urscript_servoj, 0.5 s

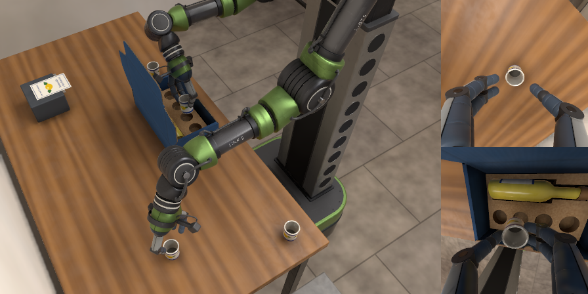R joints 3 -11 100 51 -97 82, 378 -123 108, 0 21 -98, 13 -97 -21, 31, tips 0 -25 145, 12 23 146, -12 24 146. L joints 0 19 67 -24 -52 -141, 635 256 97, 0 0 -100, 87 50 0, 50, tips 0 34 146, 12 -33 147, -12 -33 147. Torso joints 787. Base. Camera 787 717 1099, -33 -51 -80, -85 53 1
servoj([0.0564, -0.1952, 1.7536, 0.8986, -1.6939, 1.4237]) # right
rq_move(191) # right
set_thumb([0.000, -0.025, 0.145]) # right
set_index([0.012, 0.023, 0.146]) # right
set_middle([-0.012, 0.024, 0.146]) # right
servoj([-0.0015, 0.3234, 1.1688, -0.4217, -0.9107, -2.4578]) # left
rq_move(153) # left
set_thumb([0.000, 0.034, 0.146]) # left
set_index([0.012, -0.033, 0.147]) # left
set_middle([-0.012, -0.033, 0.147]) # left
set_torso([0.787])
set_base([0.000, 0.000, 0.0000])

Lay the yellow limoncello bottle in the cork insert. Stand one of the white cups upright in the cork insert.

servoj([0.0606, -0.1740, 1.6327, 0.8874, -1.6357, 1.3440]) # right
rq_move(222) # right
set_thumb([0.000, -0.005, 0.138]) # right
set_index([0.012, 0.007, 0.140]) # right
set_middle([-0.012, 0.006, 0.140]) # right
servoj([-0.0005, 0.3710, 0.9475, -0.4906, -0.7499, -2.3529]) # left
rq_move(130) # left
set_thumb([0.000, 0.040, 0.146]) # left
set_index([0.012, -0.039, 0.147]) # left
set_middle([-0.012, -0.039, 0.147]) # left
